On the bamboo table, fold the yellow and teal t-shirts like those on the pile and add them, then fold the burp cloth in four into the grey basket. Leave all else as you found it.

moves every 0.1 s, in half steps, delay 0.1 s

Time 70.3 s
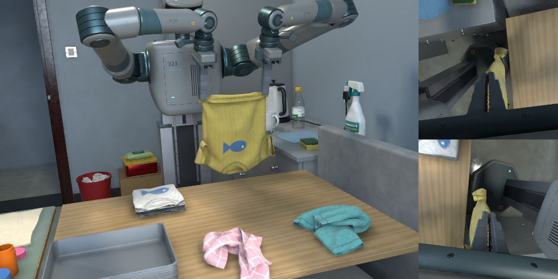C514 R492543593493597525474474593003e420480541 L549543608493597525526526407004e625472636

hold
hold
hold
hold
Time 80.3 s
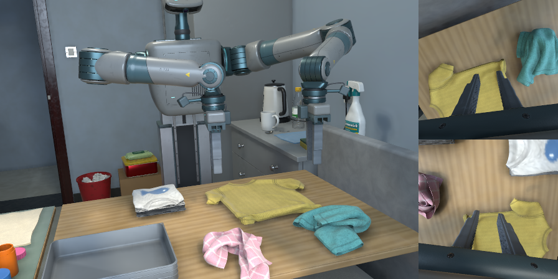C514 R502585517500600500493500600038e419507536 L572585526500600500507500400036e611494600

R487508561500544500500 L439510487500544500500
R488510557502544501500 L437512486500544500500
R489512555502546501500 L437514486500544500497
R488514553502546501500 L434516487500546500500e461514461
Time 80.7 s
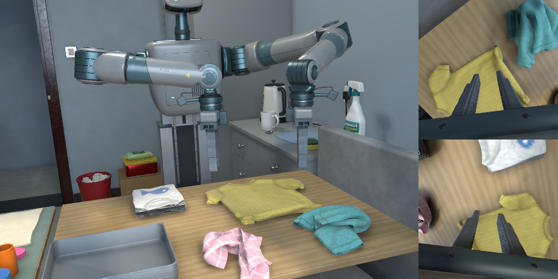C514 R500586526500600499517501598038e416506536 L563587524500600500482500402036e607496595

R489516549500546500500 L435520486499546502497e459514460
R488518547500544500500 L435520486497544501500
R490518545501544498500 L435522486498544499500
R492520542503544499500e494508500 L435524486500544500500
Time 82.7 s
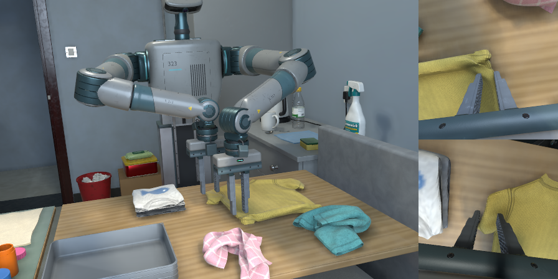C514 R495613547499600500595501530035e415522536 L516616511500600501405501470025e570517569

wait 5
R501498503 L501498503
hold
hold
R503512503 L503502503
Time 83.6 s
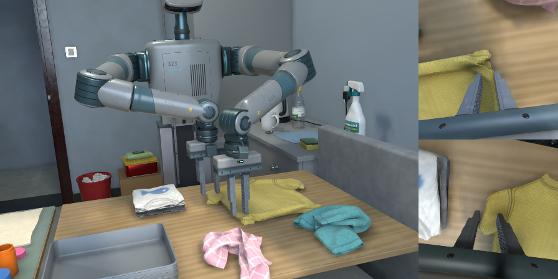C514 R495613547499600500595500530035e415522536 L516616511500600500405500470025e570517569

R505524504 L503506503
R505524504 L503506503
hold
R499506502 L501500503
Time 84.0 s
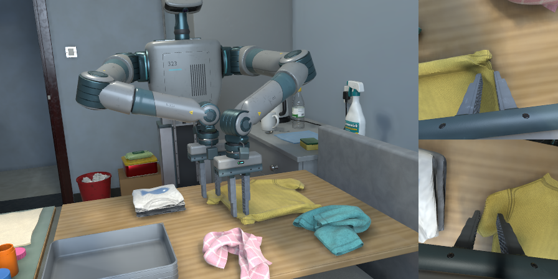C514 R496616547499600500595500530035e416524536 L517617511500600500405500470025e570518569

hold
hold
hold
hold
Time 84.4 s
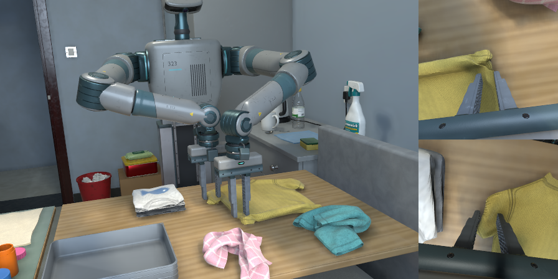C514 R496617547499600500595500530035e416525536 L517617511500600500405500470025e570518569

hold
R501500503 L499502502
R501504503 L499504502
R499506502 L499506502
R499506502 L499506502
R499504502 L499506502
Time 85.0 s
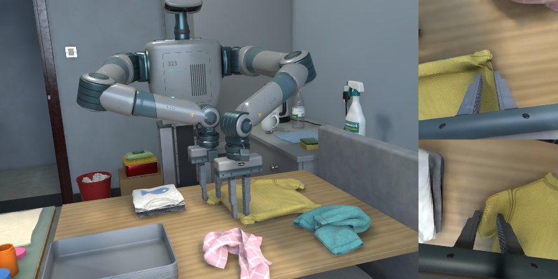C514 R496618547499600500595500530035e416525536 L517618511500600500405500470025e570519569

R499504502 L501508503
hold
L501506503
R499504502500500500500
R499504502500500500496 L501504503499500502497
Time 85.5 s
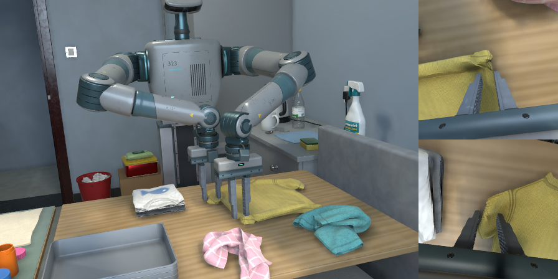C514 R496618547500600500595500530035e416526536 L517618511500600500405500470025e570519569

R501504503
R501504503500500500494 L501506503499500502496
R503502503 L503506503500500500500
R503504503500500500496 L503504503500500500497
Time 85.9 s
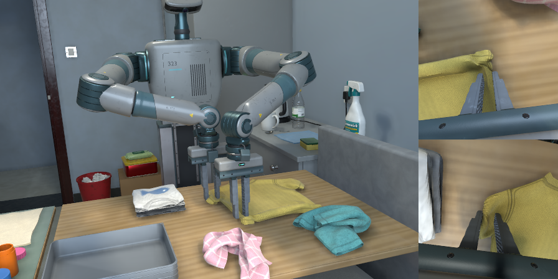C514 R497618547500600500595500530025e416526536 L517618511500600500405500470018e571519570

R505504504
R505504504499500502495 L503504503500500500497
R505502504 L505504504
R505502504499500502496 L504504506500500500497
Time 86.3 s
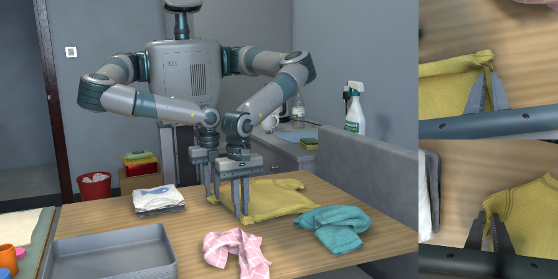C514 R497618547501600500595499530017e416526537 L517618511500600500405500470013e571519570

R505504504
R503504503500500500496 L505506504500500500497
R505502504
R505504504500500500497 L505504504500500500497
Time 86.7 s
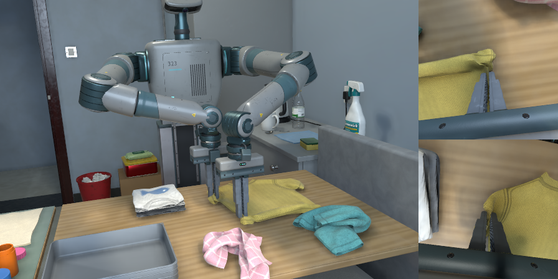C514 R498618548500600500595500530008e418526537 L518618511500600500405500470005e571519570

R505504504
R505502504 L507506505
R505504504
R505504504
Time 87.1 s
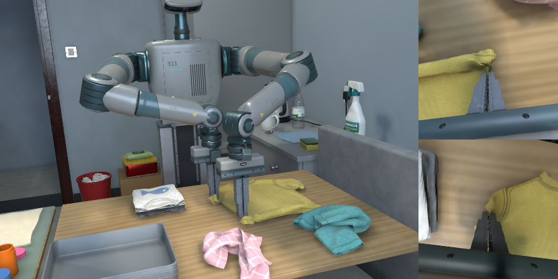C514 R499618548500600499595500530004e418526537 L518618511500600499405500470004e572519570

L504504506
R503502503
hold
hold
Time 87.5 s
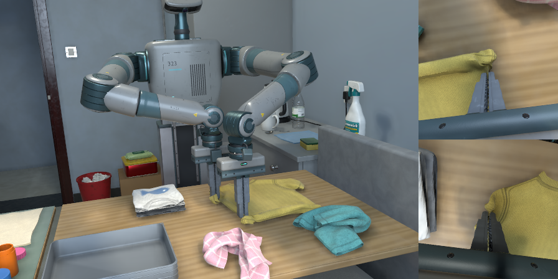C514 R499618548500600499595500530004e419526537 L519618511500600499405500470004e572519570

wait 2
R501496503501500503500 L503500503501500503500
R503488503500500506500 L505496504500500506500
R509476505498500512500 L507490505498500512500
R514466507494500517500 L508482507497500516500
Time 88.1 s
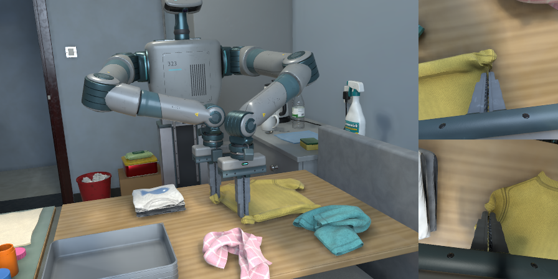C514 R499617548498600500595502530004e420526537 L519618511498600499405498470004e573519571

R518460509493500519500 L510478508495500520500
R520460509493500521500 L510476508495500521500
R524462511494500523500 L513478507494500523500
R528466512494500523500 L513478507494498523500
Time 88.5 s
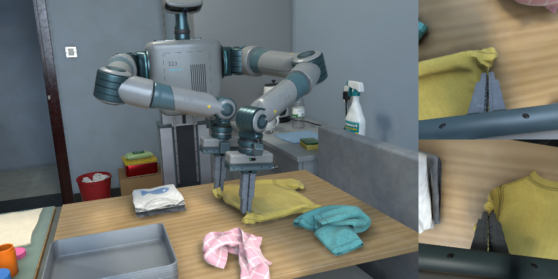C514 R502612549489599497595511530004e429521537 L521616512490599497405489470003e581519574

R530470511494500523500 L515480505492498523500
R532472511493500521500 L514482507492500523500
R533478514493500521500 L514486507492500523500
R535482515492500523500 L514488507495500521500
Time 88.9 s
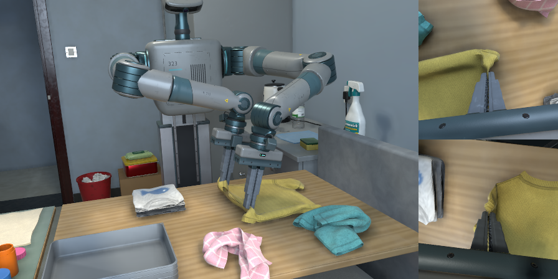C514 R507607551476597493592525529004e442518539 L523612513476597493408475471003e590520580

R535490515492500523500 L515492505492500523500
R536496513492500523500 L517494506492500523500
R536502513492500523500 L516498508491500525500e542530536
R536506513492500523500 L516502510494500523500
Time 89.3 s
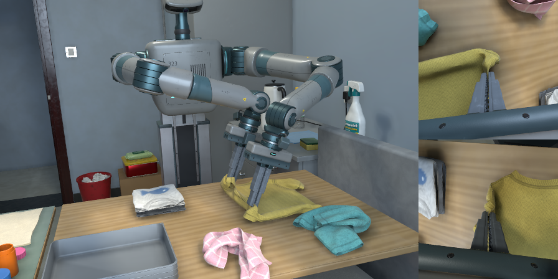C514 R513606552464593489588538528004e456517544 L526611514464593489412463472003e598524586

R535508515492500523500 L514502507494500523500
R533512514492500523500e589516553 L514504507494500523500
R533516514492498523500e590524557 L514504507491500525500
R532518511492498523500e589530561 L514506507492500523500
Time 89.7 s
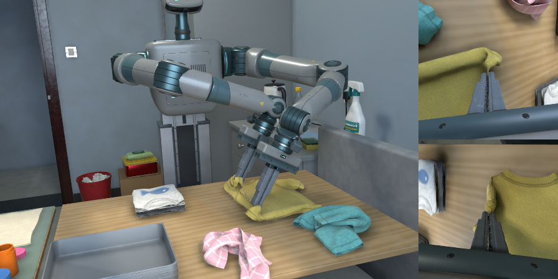C514 R519607554454588486584548526004e470519551 L528612515454588487416452473003e605528592

R532522511493498521500e576546561 L514508507492500523500
R528522510491498518500e555584555 L513508505493500521500
R520520509493500514500e530606547 L511508504494498517500
R510518508494500511500e515606537 L507508505495498513500
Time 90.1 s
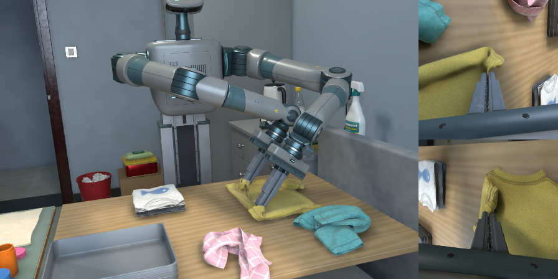C514 R525611556443580482576560525003e483526560 L531613516443580483424440476003e609535598

Re507570524 L505504504497500509500
R497506503499500504500 L501500503498500506500
hold
hold
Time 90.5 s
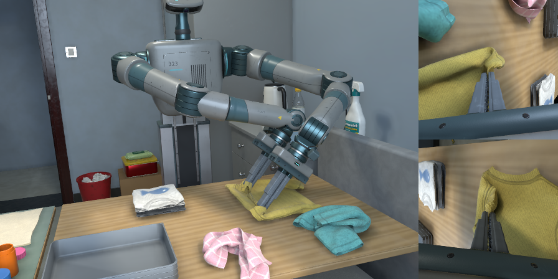C514 R526613556440578482574563523003e484538564 L532614516439577481427436476003e611538601

hold
R497498501
hold
hold
R496498501
L496498501
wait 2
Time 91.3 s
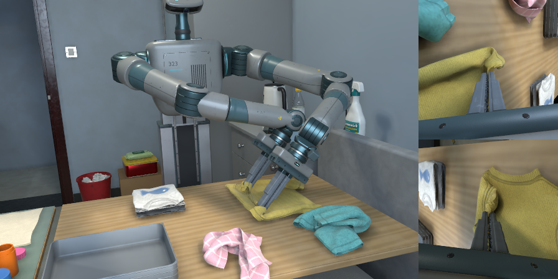C514 R525613556439577481574563524003e484539564 L532615516439577481427436476003e611539601

hold
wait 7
R501488503500500500516 L503486503500500500514
R501484503 L507476505
L507476505
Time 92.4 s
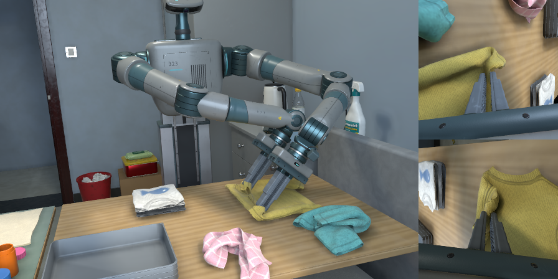C514 R525613556439577481574563524009e484539564 L532615516439577481427436476010e611539601

L504484506
hold
hold
hold
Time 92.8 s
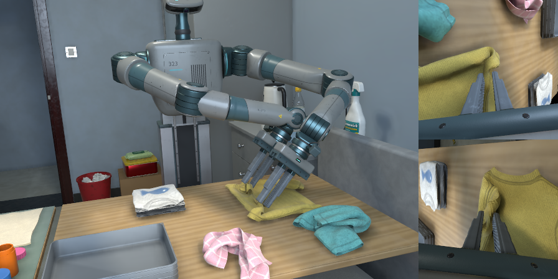C514 R526611556439577482574563524019e484538564 L534612516439577481427436476017e612537602

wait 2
R503490503501500492500e493488491 L499490502502500494500
R507480505503500484504e485470478 L501480503502500488504
R510464508507500473500e462450457 L509466505505500479500
R507450509510500465504e446430443 L519456507506500470500
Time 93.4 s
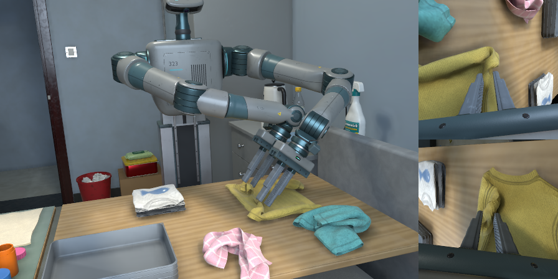C514 R527610557443580482577560524023e483536563 L534610517441579482425438476021e612536602

R498438512512500460500e427412432 L533446509511500464500
R486428514513500458503e408414429 L547442512512500460503e487414470
R472424518513500458500e393430430 L560440515513500458500e489412477
R462424518514502460503e383450435 L569442516512500460500e490418481
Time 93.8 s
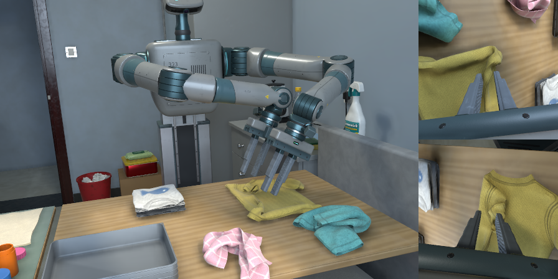C514 R527601558462591487587540528031e473524553 L539602518457589486415455473024e612524598

R452428515513502462500 L577446517512500460500
R446430508513500464500 L579448517511500462500
R440436502511500470500 L578450515512500466500
R434440496509500475500 L573452515511500470500
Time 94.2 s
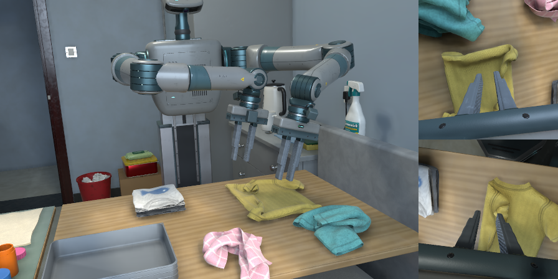C514 R520589560482598493593520530034e453517543 L551594520477597492408476471024e611512597

R429446492509500482500 L568456511509500475500
R426450489508500484500 L564460512508500477500e494464498
R422456487505500485500 L558464510507500479500e491466495
R418462486505500485500 L552466508507500481500
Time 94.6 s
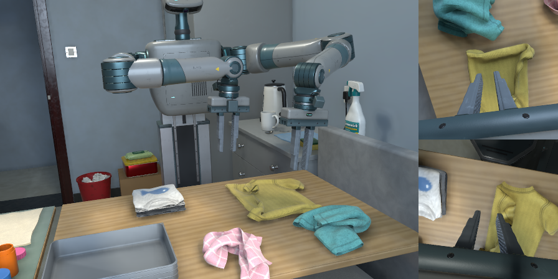C514 R509581559493600497595507530034e434514537 L563588522490599497405490470024e611505597

R428470487504500489500 L542474506506500483500
R442478490505500491500 L531478502503500486500
R463486496 L518488502
hold
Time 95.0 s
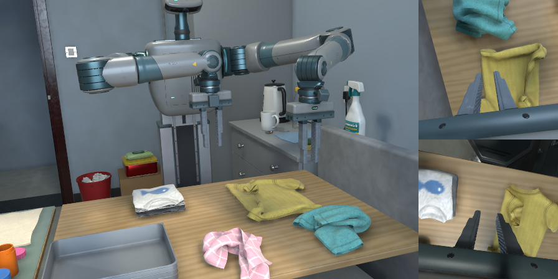C514 R499577556500600499595501531034e418513536 L569584523498600500405498470024e610501597

L503496503
hold
hold
hold
R501498490498494499500 L498498499
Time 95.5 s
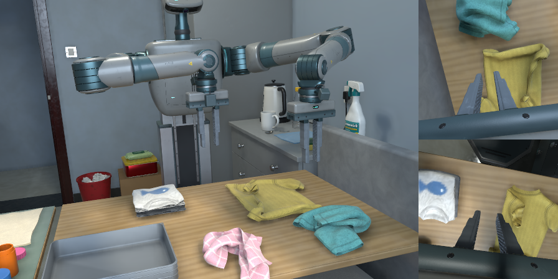C514 R497576556500600500595500531034e415513536 L570583523500600500405500470024e610500597

R508498477498486499500 L499498497
R514500460500474500500 L500500494
R521500448500464500503 L501500492
R523502442500458500500 L501500490
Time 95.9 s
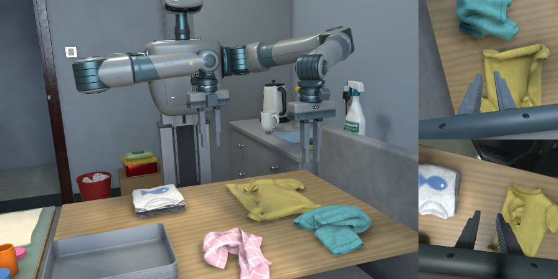C514 R498576553500600500593500536034e415513536 L570583522500600500405500470024e610500597

R525502441498456499500 L501502490
R525504441498456499500 L501502490
R524506443498454499500 L501504492500500500503
R524508445498454499500 L501506492
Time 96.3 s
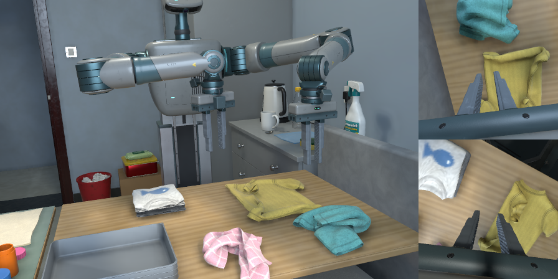C514 R502577544500600500582500557037e418514536 L571584520500600500405500470024e609501596

R523510447498454499500 L501508492
R522510449498454499500 L501508492
R522512449498454499500e527500501 L500510494
R522514450498454499500 L500510494
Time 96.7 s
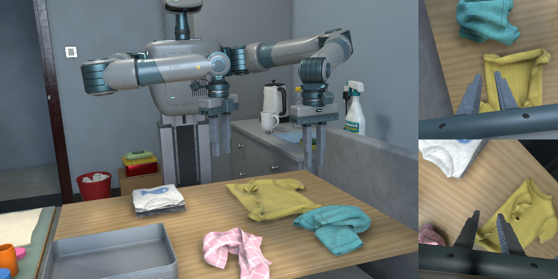C514 R506578535500600500565500576037e421515536 L572585519500600500405500470027e608502595

R521514452498456499503 L500512494
R520516456498456499500 L500514494
R519518458500456500500 L499516496e489508488
R518522460500454500500 L501518496
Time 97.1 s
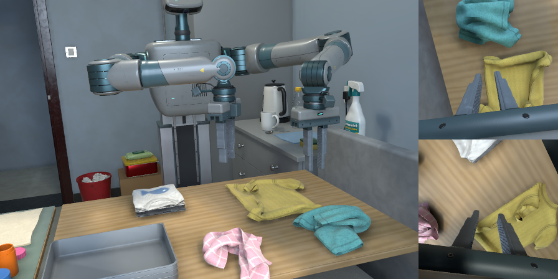C514 R510581527500600500544500590040e425515536 L572588517500600500405500470027e607504594

R518522460498454499500 L501518498
R519526464498454499500 L501522498
R518526466498454499500 L499522497
R518528466498456499500 L499524497
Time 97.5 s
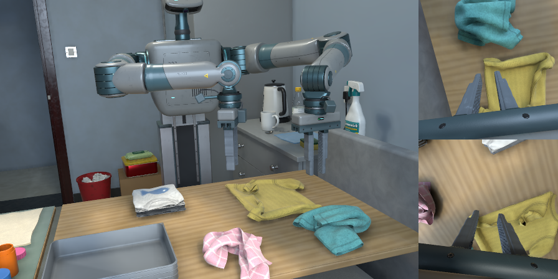C514 R514585520500600500520500598040e430517537 L572591517500600500405500470027e607505593

R518528468498456499500 L499524497
R515530469498456499500 L498528499
R514532471498454499503 L497530501
R516536474500454500500 L497532501
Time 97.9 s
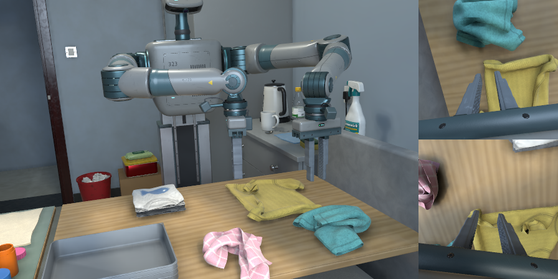C514 R517590515500600500496500600040e434520538 L573595516500600500405500470027e606507592

R515542476500454500500 L497536501
R514562477498456499500 L497556501e488530487
R513582481498458499500 L497578501
R510586484498466499500 L497582501
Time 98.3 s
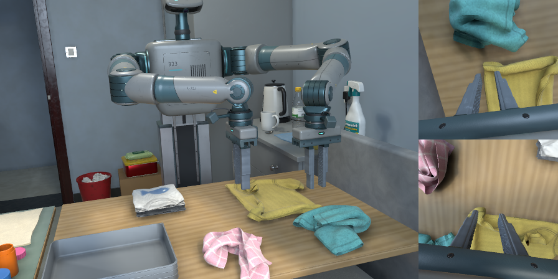C514 R520596511500600500470500596043e439523539 L572602516500600500405500470027e606511591

R508574490498474499500 L497572501
R504548495498484499500 L499546502
hold
R497508501
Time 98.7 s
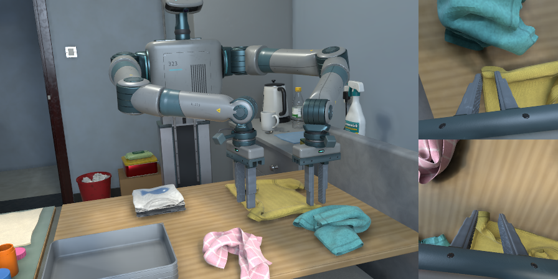C514 R521608508500600500456500590043e443530541 L572613516500600500405500470027e604517590

hold
hold
hold
R501526503e515512505 L499508502
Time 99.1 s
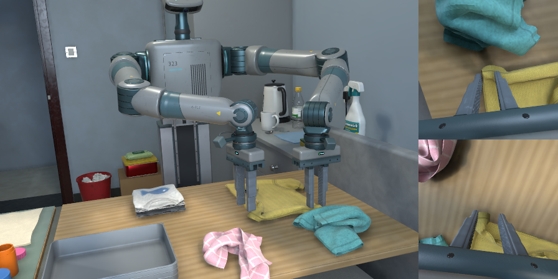C514 R521610508500600500454500589043e443531541 L572615516500600500405500470027e604518590

R502548505 L499516504
R502548505 L497518503
hold
R497510501 L497502501
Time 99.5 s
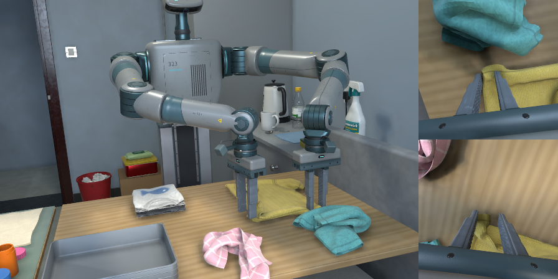C514 R522616509500600500454500589043e444534542 L573617516500600500405500470027e604519590

hold
hold
hold
hold
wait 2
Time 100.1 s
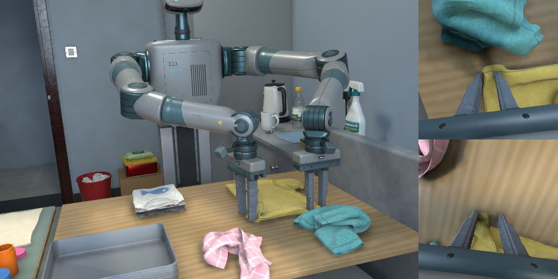C514 R522617508500600499454500589043e444535542 L573618516500600500405500470027e604520590

R497500501 L497500501
R497502501 L497502501
L497504501
L499506502
R499500504 L499506502
R499502502
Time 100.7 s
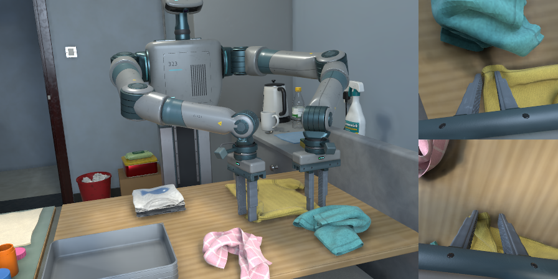C514 R522618508500600499454500589043e445535542 L572618516500600500405500470027e604520590

hold
R497502501500500500495 L499504502500500500497
R497502501 L497504501
R497504501
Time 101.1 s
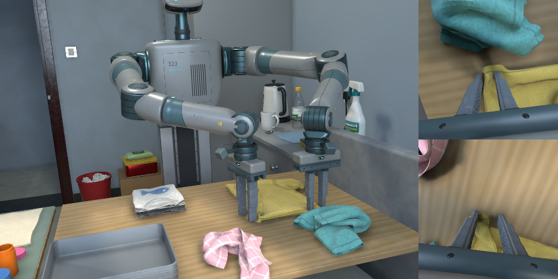C514 R522618508500600499454501589038e445535542 L572618516500600500405499470024e604520590

hold
R497504503500500500495 L499504504501500498497
hold
R497504503502500501495 L499506504501500498497
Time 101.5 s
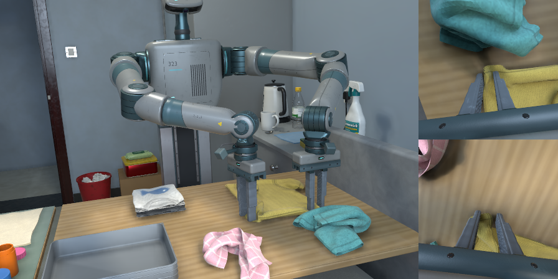C514 R522618508500600499454501589033e445535542 L572618516499600500405499470021e604520590

L497506501
R497504503502500501494 L497504501503500499496
hold
R497504503500500500495 L499504502501500498497
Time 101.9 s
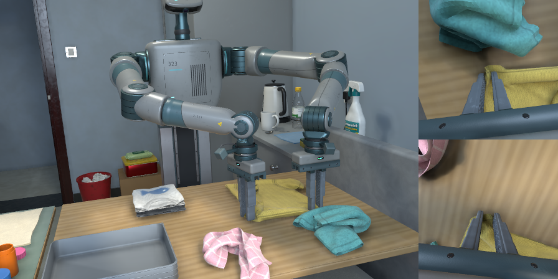C514 R522618508500600499454501589022e445535542 L572618516500600500405500470015e603520590

hold
R497504503502500501496 L499506504500500500497
hold
R497504503502500501495 L497504503500500500497
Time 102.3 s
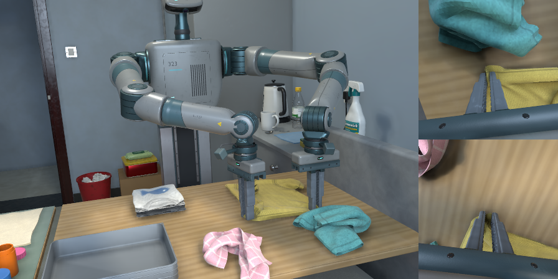C514 R522618508501600499454501589014e445535542 L572618516500600500405500470008e603520589

hold
R497504503500500500497
L497506501
hold
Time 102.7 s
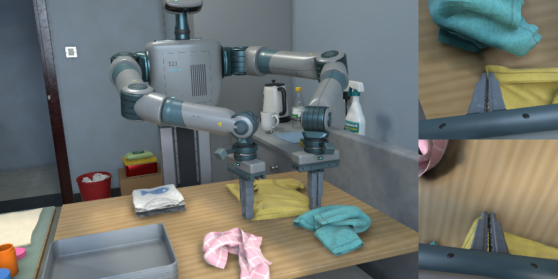C514 R522618508500600499454501589004e445535542 L572618516499600500405499470003e603520590

hold
L495504502
hold
hold
L497506501
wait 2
L497504503
R497506503
hold
R497504503
L497506501
hold
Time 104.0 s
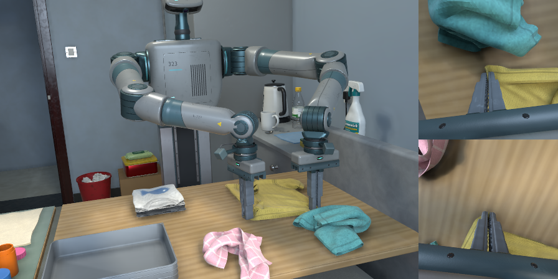C514 R522618508501600499454501589004e444535542 L571618515500600500405500470003e603520589

hold
L497504503
hold
R497506503
hold
R497504503 L497506501
hold
L497504501
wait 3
L497506503
hold
hold
R497506503 L497504501
hold
R497504503
hold
L497506501
hold
hold
R497506503 L497504503
hold
hold
R497504503
L497506501
hold
L497504501
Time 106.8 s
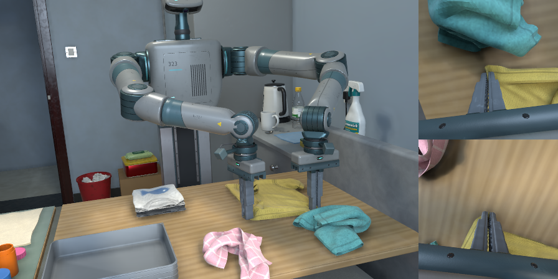C514 R522618508501600499454501589004e444535542 L571618515500600500405500470003e603520589

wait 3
L497506503
hold
hold
L497504501
R497506503
hold
R497504503
L497506501
hold
hold
R496500501499492502500 L497502501
R496496499499484502500 L497500501
R496488494497472501500 L498496499
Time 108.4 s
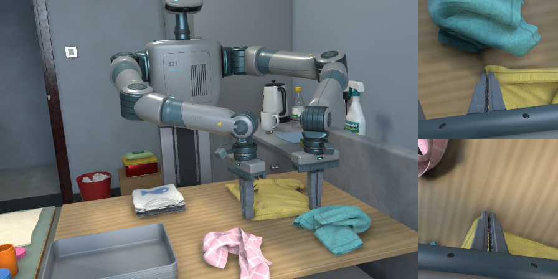C514 R522618508501600499454501589004e444535542 L571618515500600500405500470003e603521589

R494482492497464501500 L498490499
R494476487496458501500 L499486497
R496474488496456501500 L499484497
R496476488496454501500 L499484497
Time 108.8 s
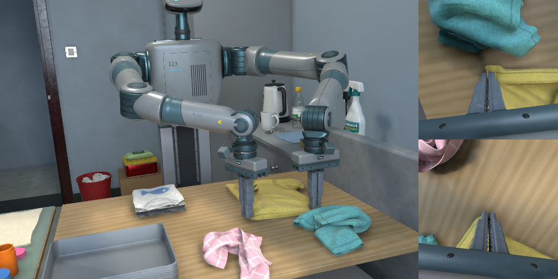C514 R522617507500600498439502579004e444534542 L572617515500600500405500470003e603520589

R498480489496454501500 L499484497
R498482489494454500500 L499486496
R498484487494454500500 L499486496
R498488487494454500500
